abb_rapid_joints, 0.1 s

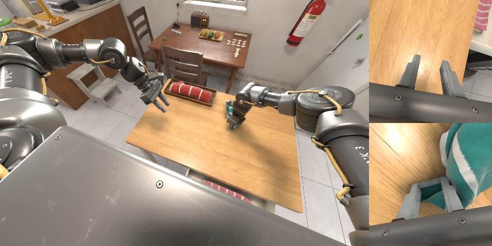R joints 83 1 -124 60 -57 1 -89, 614 -105 857, 13 -6 -99, 88 -45 15, 35. L joints 94 63 -104 118 -51 16 -116, 443 259 1053, 0 -57 -82, -100 -8 5, 34. Torso joints 839. Base. Camera 113 26 1521, 50 20 -84, 37 -93 0
T_ROB_R: MoveAbsJ [82.8,0.7,-123.9,59.8,-56.6,1.4,-88.8], vmax, fine, tool0;
T_ROB_R: g_MoveTo 35.1;
T_ROB_L: MoveAbsJ [94.5,62.7,-104.1,118.4,-50.6,16.3,-116.1], vmax, fine, tool0;
T_ROB_L: g_MoveTo 34.4;
Set_torso [838.6];
Set_base [0.0,0.0,0.0];

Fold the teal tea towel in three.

T_ROB_R: MoveAbsJ [82.1,0.0,-124.3,55.6,-56.4,5.4,-91.5], vmax, fine, tool0;
T_ROB_R: g_MoveTo 40.1;
T_ROB_L: MoveAbsJ [94.5,62.6,-104.1,118.2,-50.7,16.4,-116.1], vmax, fine, tool0;
Set_base [0.1,0.0,0.0];
